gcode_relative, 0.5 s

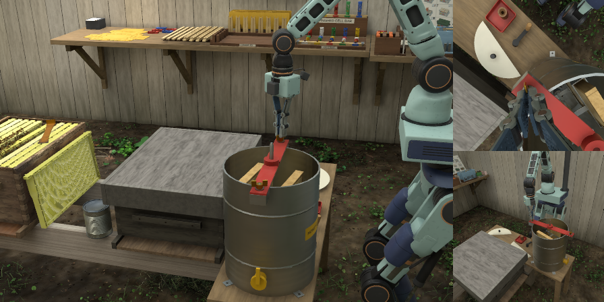R 464 99 404, 0 1 -100, -83 55 1, 3. Base. Camera 232 1605 1000, 24 -88 -40, -97 -25 -2

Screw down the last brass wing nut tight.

G91 G1 X-0.7 Y-0.6 Z-1.3 A-0.6 B-0.1 C-64.3 S0.3
